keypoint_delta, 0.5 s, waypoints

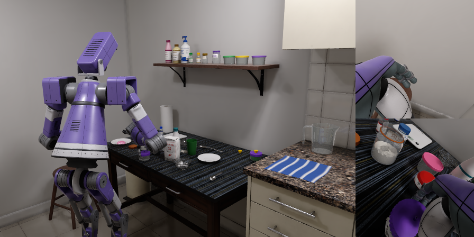R -242 661 1815, -1 100 1, 60 0 80, 71, tips 15 6 124, 24 92 125, 6 92 125, -10 43 56. L -634 529 2051, 32 57 75, 92 0 -39, 84, tips 15 3 124, 24 -96 125, 6 -96 125, -10 -40 66. Base. Camera 710, -1 23 97, 100 2 0

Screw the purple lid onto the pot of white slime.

R499470503518500505484501493t503536494i498481500m500482498r500500500 L501500501507501496492501502t500504500i500496500m500496500r500500500 B500500500
